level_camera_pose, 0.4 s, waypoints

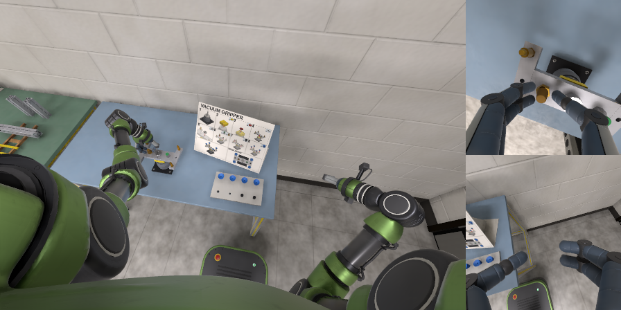R 397 637 276, 23 80 56, 93 -1 -37, 44, tips 0 -31 129, 12 30 131, -12 30 131. L -445 833 539, -12 99 -1, 99 12 6, 25, tips 0 22 145, 12 -20 147, -12 -20 146. Base. Camera 969, 0 85 52, 100 0 0
R599659319523580556593499463044t500500500i500500500m500500500 L389708385488599499599512506025t500500500i500500500m500500500 B500500500

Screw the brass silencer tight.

L389708385494599490548512587025
